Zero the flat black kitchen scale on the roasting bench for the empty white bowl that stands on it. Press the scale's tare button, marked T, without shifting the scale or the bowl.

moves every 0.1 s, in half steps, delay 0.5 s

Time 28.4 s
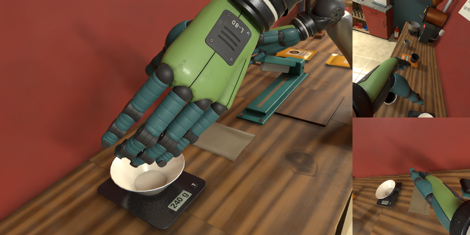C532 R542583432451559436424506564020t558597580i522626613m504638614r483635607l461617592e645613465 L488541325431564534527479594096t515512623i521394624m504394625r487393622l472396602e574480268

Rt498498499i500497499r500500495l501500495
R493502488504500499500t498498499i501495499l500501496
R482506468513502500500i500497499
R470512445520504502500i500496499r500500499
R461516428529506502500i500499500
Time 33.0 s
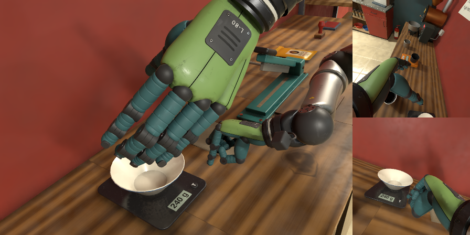C532 R514613388444583499434456561000t521544580i518547624m506543575r490540566l478539560e600595448 L488541325431564534527479594096t515512623i521394624m504394625r487393622l472396602e574480268

R513486500
hold
hold
hold
Rt500500502i499503501
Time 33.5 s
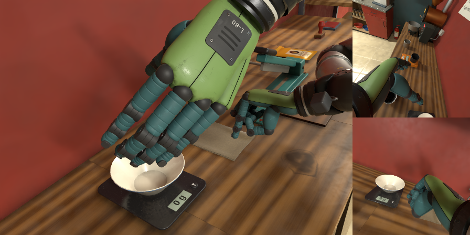C532 R526598388444583499434456561000t521544580i518548625m506543575r490540566l478539560e600592451 L488541325431564534527479594096t515512623i521394624m504394625r487393622l472396602e574480268

Rt499498518i498517504m500501511r500499505l500499501
Rt497481538i500538504m498512532r500501524l501497514
Rt495458540i502548500m498541547r498527550l499510538
R500498500t495448524i504541496m498554538r497554550l494543546
Rt497463506i504523495m500544517r497563528l494563528
Rt499482498m500524501r500542505l496554504
Rt500493498m500513499r501520497l499526494
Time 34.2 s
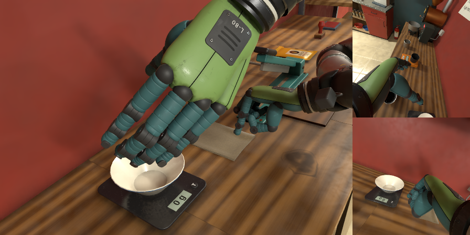C532 R527598388444583499434456561000t521544591i516558627m506543581r490539569l478538561e599592451 L488541325431564534527479594096t515512623i521394624m504394625r487393622l472396602e574480268

Rl500510495
hold
hold
hold
hold
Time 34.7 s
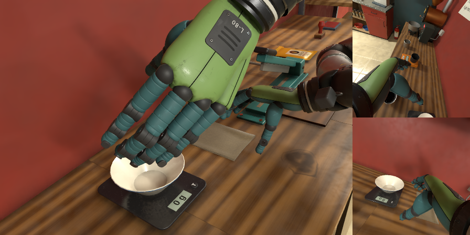C532 R527597388444583499434456561096t515490624i521605624m504600625r487603622l472599605e599592451 L488541325431564534527479594096t515512623i521394624m504394625r487393622l472396602e574480268

hold
hold
hold
hold
hold
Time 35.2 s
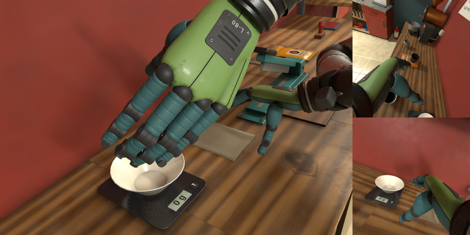C532 R527597388444583499434456561096t515488623i521606624m504606625r488607621l472603603e599592451 L488541325431564534527479594096t515512623i521394624m504394625r487393622l472396602e574480268

hold
hold
hold
hold
hold
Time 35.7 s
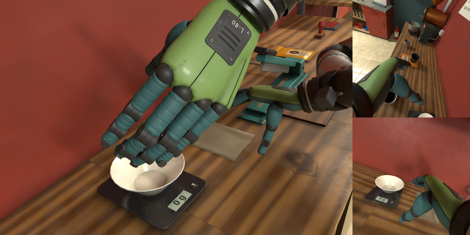C532 R527597388444583499434456561096t515488623i521606624m504606625r488607621l472603603e599592451 L488541325431564534527479594096t515512623i521394624m504394625r487393622l472396602e574480268

done
